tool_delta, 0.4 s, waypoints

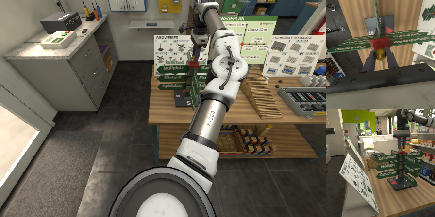R 169 344 647, 1 100 0, -11 0 99, 29. Base. Camera 1464, 0 76 65, 100 0 0

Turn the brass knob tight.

R500501500499500605471
